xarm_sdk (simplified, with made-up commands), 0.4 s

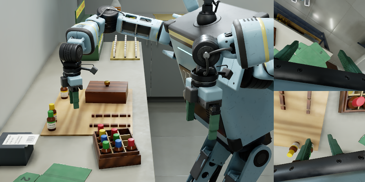R 533 -202 141, 0 0 -100, -4 100 0, 45. L 313 399 283, 0 0 -100, 0 100 0, 110. Base. Camera 818 1233 761, -33 -87 -37, -93 36 0
right.set_servo_cartesian([532.5, -202.2, 141.1, -180.0, -0.2, -177.9])
right.set_gripper_position(349)
left.set_servo_cartesian([313.5, 399.1, 283.5, -180.0, 0.1, -179.9])
left.set_gripper_position(850)
base.move(0.0, 0.0, 0.0)

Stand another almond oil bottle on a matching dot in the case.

right.set_servo_cartesian([577.3, -289.5, 136.0, -180.0, -0.2, -177.9])
left.set_servo_cartesian([313.7, 399.2, 283.0, -180.0, 0.1, -179.9])
base.move(0.0, -0.1, 0.0)
